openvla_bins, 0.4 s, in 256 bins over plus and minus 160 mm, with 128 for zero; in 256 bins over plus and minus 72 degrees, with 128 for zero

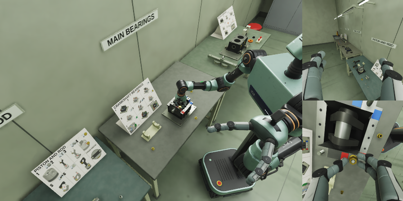R 235 47 1435, 7 64 77, 92 26 -30, 22, tips 0 -20 145, 12 19 146, -12 19 146. L 201 128 445, -89 45 -8, -39 -65 65, 126, tips 0 75 145, 12 -74 147, -12 -74 147. Base. Camera 1315, -7 -64 -77

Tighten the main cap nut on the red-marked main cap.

128 129 127 129 132 134 26 128 131 128 128 124 128 128 125 128 128 128 128 128 128 128 255 128 128 128 128 128 128 128 128 128 128 128 128
